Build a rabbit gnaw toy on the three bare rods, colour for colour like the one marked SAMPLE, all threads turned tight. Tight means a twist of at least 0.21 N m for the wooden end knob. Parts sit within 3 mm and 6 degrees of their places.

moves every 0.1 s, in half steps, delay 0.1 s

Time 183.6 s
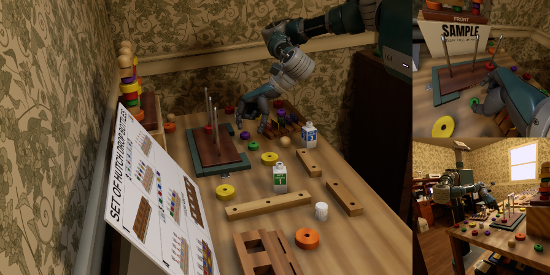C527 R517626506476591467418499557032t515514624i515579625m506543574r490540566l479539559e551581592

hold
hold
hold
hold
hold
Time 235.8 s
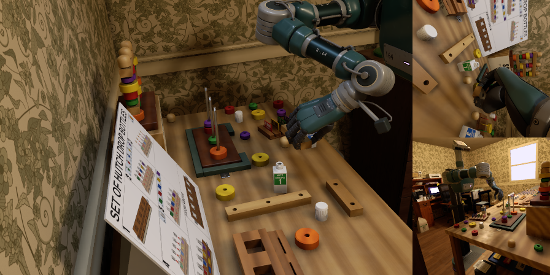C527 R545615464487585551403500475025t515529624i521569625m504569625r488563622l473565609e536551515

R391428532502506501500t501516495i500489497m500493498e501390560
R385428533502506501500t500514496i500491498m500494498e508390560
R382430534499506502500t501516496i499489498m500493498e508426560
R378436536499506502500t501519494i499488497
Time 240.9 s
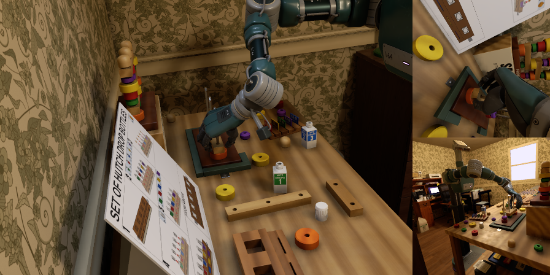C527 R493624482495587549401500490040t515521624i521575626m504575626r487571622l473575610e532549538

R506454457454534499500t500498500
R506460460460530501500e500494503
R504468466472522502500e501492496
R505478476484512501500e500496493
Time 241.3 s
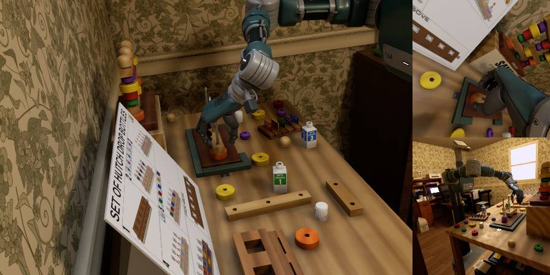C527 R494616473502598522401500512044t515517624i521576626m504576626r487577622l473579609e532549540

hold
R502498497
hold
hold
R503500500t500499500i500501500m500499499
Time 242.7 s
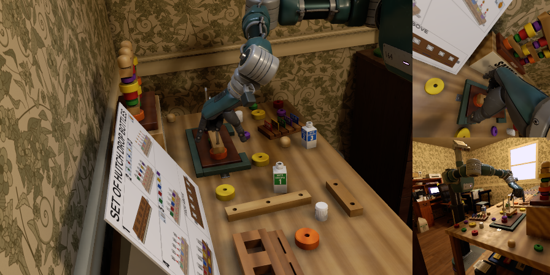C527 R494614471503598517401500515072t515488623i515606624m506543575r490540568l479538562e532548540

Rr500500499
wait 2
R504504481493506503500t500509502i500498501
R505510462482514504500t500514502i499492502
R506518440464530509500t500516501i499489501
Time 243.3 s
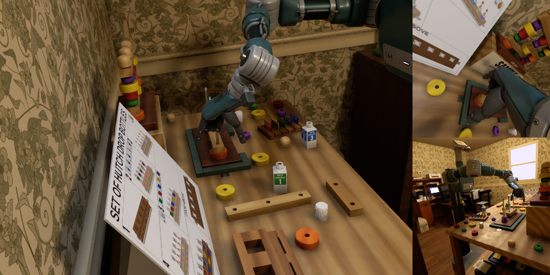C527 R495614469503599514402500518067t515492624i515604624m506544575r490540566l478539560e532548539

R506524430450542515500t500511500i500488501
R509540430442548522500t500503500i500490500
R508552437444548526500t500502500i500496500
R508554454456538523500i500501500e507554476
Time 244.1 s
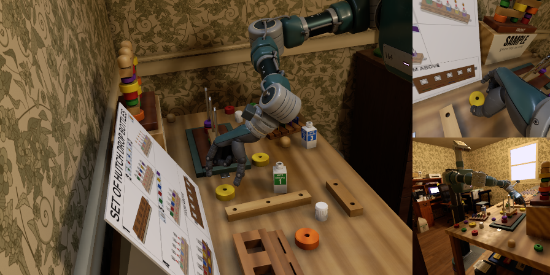C527 R495628449476591467419500559043t515508625i515588626m506544574r490540565l479539559e533566530

Rt500498500m500500501r500500501
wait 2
R503520500t500504500i500496500
R503540500t500504500
R504548498i500496500
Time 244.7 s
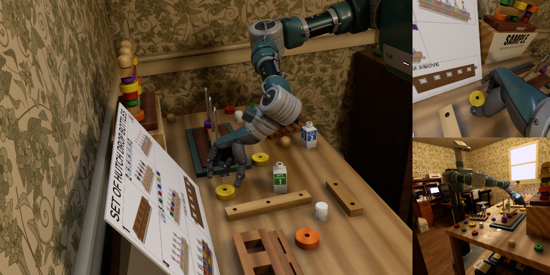C527 R495631449476591467419500559041t515509625i515585626m506544575r490540566l479539559e533567530

R501538498t500503500i500496500
R503526500t500503500i500496500
R503514500t500503500i500496500
R503506500t500503500i500495500
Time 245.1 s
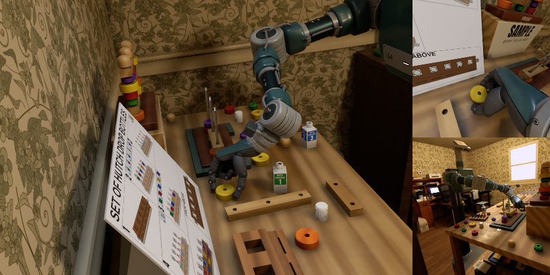C527 R495638449476591467419500559035t515512625i515580626m506544575r490540566l479539559e534572529

Rt500504500i500495500
Rt500504500i500494500
Rt500504500i500494500
Rt500502500i500497500
Rt501507499i501493499m500500498r500500498l500500499
R501498498t501511498i501489497m500500497r500500497l500500497
R503486500t500512498m500500497r500500497
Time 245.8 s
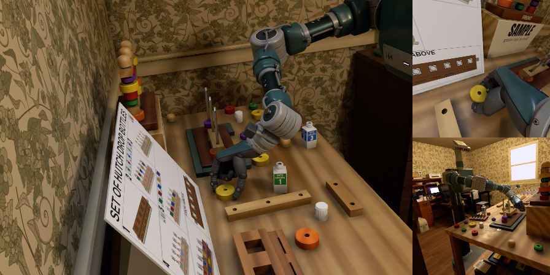C527 R495638449476591467419500559029t515516625i515574626m506544573r490540565l479539559e535573529

R505468503t500513498i501488498m500500497r500500497l501500497e495478504
R513448517m500500497r500500497e490466520
R521436532m500500497r500500497l501501498e488462541
R532428558i501487498m500500497r500500497l500500498e487460562
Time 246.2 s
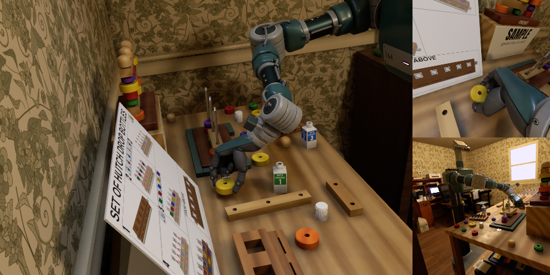C527 R497631451476591467419500559028t515516624i515574625m506544569r490540561l479539555e533567533

R542424582e489456583
R547426605m500500497r500501497l500500498e495456603
R547430620e504458621
R537428627m500500497e514458631
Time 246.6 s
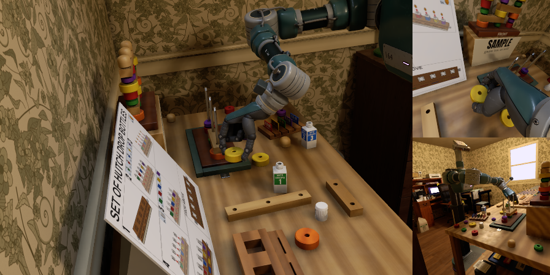C527 R505616469475591467419500559028t515516624i515574625m506544566r491540558l479540553e532558554

R522428631m500501498r499501499l500501499e529456634
R500428630e543458639
R478430627e556466638
R455440618m500501499r500502499l500501499e563472624
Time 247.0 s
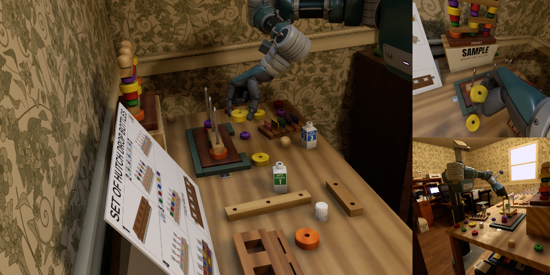C527 R508603492475591467419500559028t515516624i515574625m506544564r490541557l479541552e538552574

R441450603
R445466576
R458478549
R478490521
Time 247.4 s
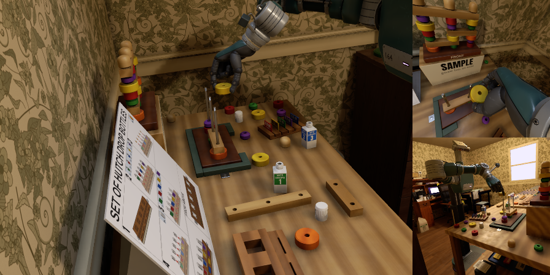C527 R498593514476591467419500559029t515516624i515574625m506545563r490543556l478542551e550548595

R494496505
hold
hold
R488502482
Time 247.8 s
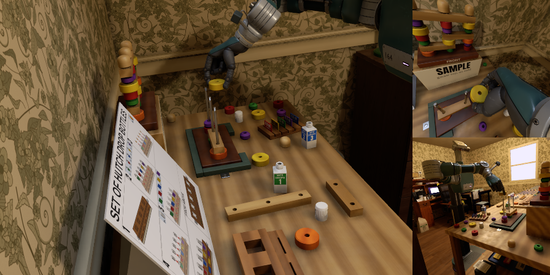C527 R495592516476591467419500559029t515516624i515574625m506545563r490543556l478542551e551548597

R477504464
R473506456
R478506465
R490508480
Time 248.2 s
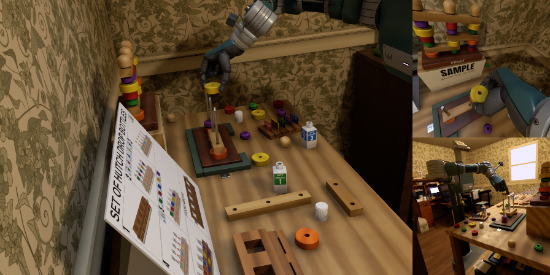C527 R491593511476591467419500559029t515516624i515574625m506545563r490543556l478542551e547548591

R499510494e496500492
R503514500
R503522500
R502546497
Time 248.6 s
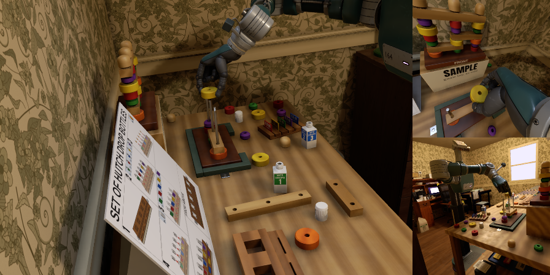C527 R489596509476591467419500559029t515516624i515574625m506545563r490543556l478542551e546548589

R501566498
R501578498e496534495
R501578498
R502576497
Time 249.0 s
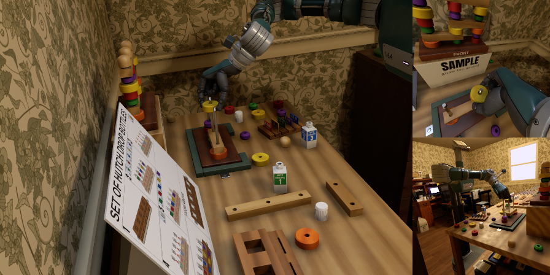C527 R489608509476591467419500559029t515516624i515574625m506545563r490543556l478542551e545554589

R503572500
R503552500
R503528500e500512497
R502510497e498496499
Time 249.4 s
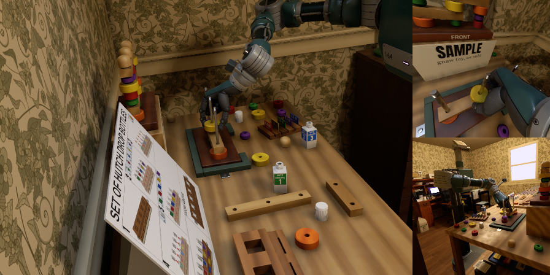C527 R489622509476591467419500559029t515516624i515574625m506545563r490543556l478542551e544561587

Re498498496
hold
R501500498
Rt501509499i501491498
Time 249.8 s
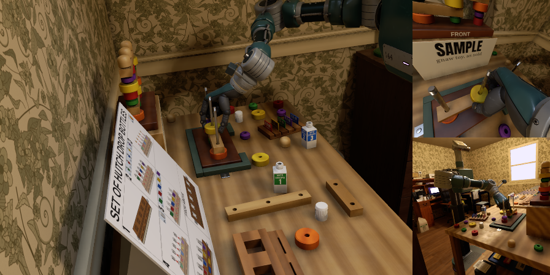C527 R489623509476591467419500559029t515516624i515574625m506545563r490543556l478542551e544561587

Rt500503500i500497500
R501502498t500499500i500501500
Rt500499500i500501500
R503496500t500498500i500502500
R509478504t500498500i500502500
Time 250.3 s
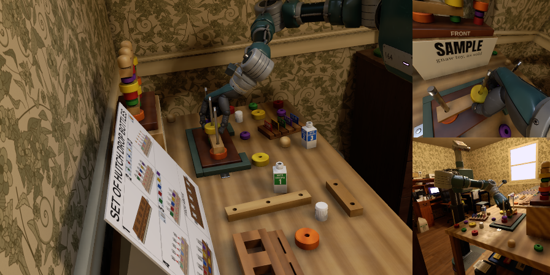C527 R489624509476591467419500559031t515514624i514576625m506545563r490543556l478542551e544561587

R515454506t500495500i500507500m500499502r500499501l500499501
R514418500500502500500t500493500i500509500m500499505r500499502
R508388496t500496500m500500506r500498506l500499504
R493376500500502500500m500500506r500499504e503442502
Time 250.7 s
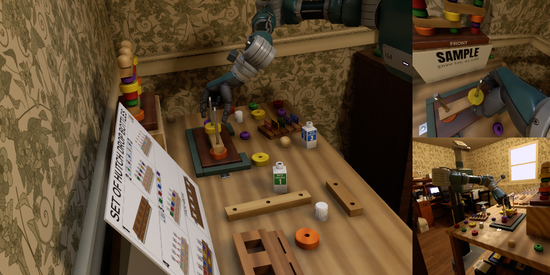C527 R491612510475591467420500560040t515509624i514584626m506544566r490542557l478541552e545558589

R475388514m500500505r500498504l501499506e509444509
R455424546500504500500m500499505r500498503e520464527
R440462577r500499503l501499504e530492541
R428498604500504500500r500500502e537508551
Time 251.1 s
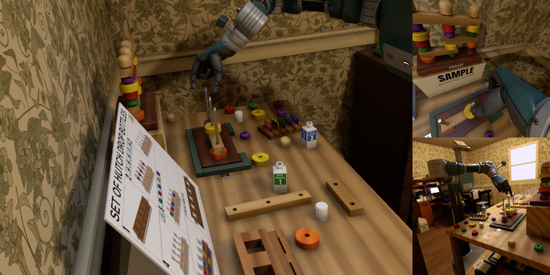C527 R484593516475591468421500561042t515508624i514585626m506544573r490539563l479539558e547548592

R421522613500504500500e537518548
R418542614502504501500r500501501e527522534
R413550607502504501500r500501501e520522524
R407556598500504503500r500501501
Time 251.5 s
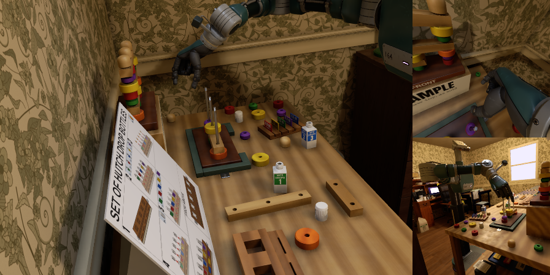C527 R468598539475592469422500563041t515508624i514586626m506544574r490540565l479539559e554550601

R400562588499506502500
R389568568
R385570548
R389574524502502501500e443538412
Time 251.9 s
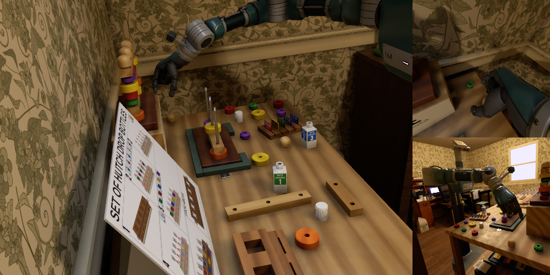C527 R447611556474591469424501565041t515508624i514586626m506544574r490540566l479539560e552556598

R402574506e440542395
R432566495e458540408
R463554493
R489530495
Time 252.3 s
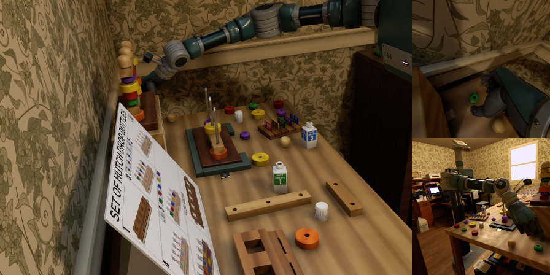C527 R429625559474592469424501565041t515508624i514586626m506544574r490540566l479539560e541563581

R501512496
hold
hold
hold
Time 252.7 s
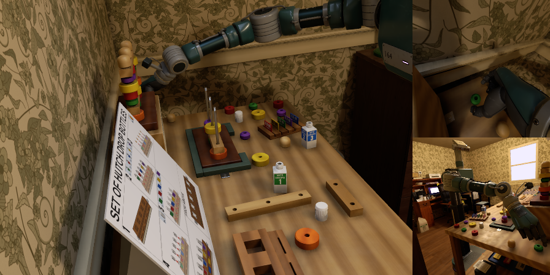C527 R428628559474591469425500566041t515508624i514586626m506544574r490540566l479539560e540566577

hold
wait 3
R503502495t500505500i500496500
R503506495
R505510493i500496500
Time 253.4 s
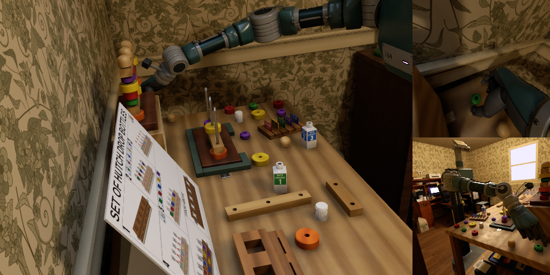C527 R428628558474592470425500566040t515509624i514585626m506544574r490540566l479539560e539566577

R505510496t500503500i500495500
R505518496t500503500i500495500
R504524498t500503500i500495500
R502532497t500504500i500494500
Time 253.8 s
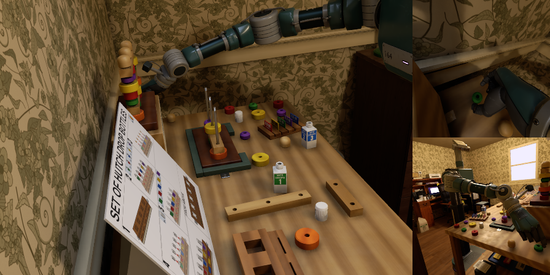C527 R428631558474592470425500566032t515514624i514578626m506544574r490540566l479539560e539568576

R502534497t500504500i500494500
R504526498t500504500i500494500
R504512498t500504500i500494500
R506504499t500504500i500494500
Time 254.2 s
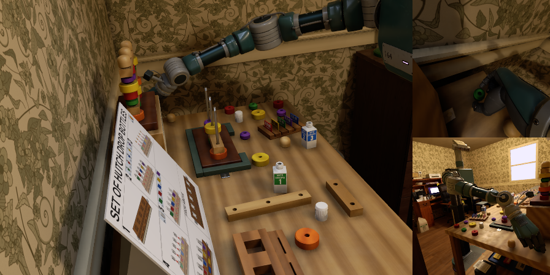C527 R428638558474592469425500566024t515519624i515572626m506544574r490540566l479539560e539571573

Rt500504500i500494500
Rt500504500i500494500
Rt500501500i500498500
R504498498t500504499i501494498
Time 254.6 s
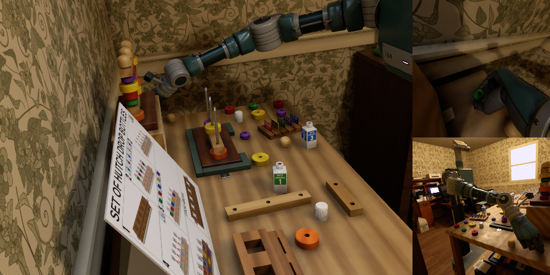C527 R428639558474591469425500566018t515522625i515566626m506544574r490540566l479539560e539572573

Rt501509498i502490497m500500498r500500498l500500498
R504496498t501512497i502488496m500500497r500500497l501500497
R507484497i501489497m500500497
R510470497t501512498m500500497r500500497l501501497
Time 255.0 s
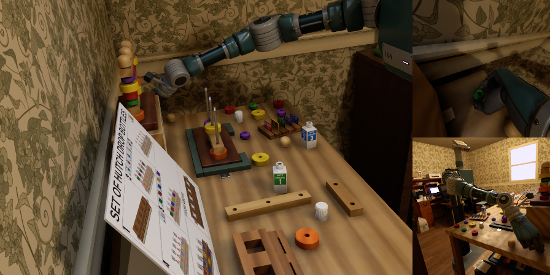C527 R428639558474592470425500566016t515523624i516564625m506544572r490540563l479539557e539571573

R521452495m500500497r500500497
R534442490m500500497l500500498e517462549
R558432480m500500497r500500497l500500498
R581432469500500500500
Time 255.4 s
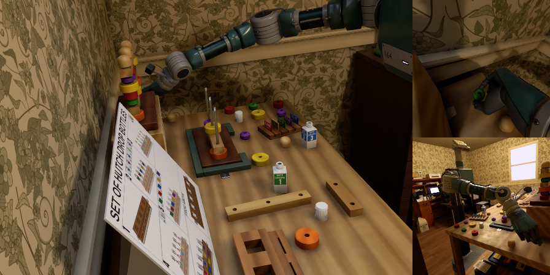C527 R431631557473591470425500566016t515523624i515565625m506544568r490540561l479540555e541567580

R600434456m500500497r500501497l500501498
R610436443
R608436428m500500497l500501498
R599434416500496500500m500501498r499501499e512468518
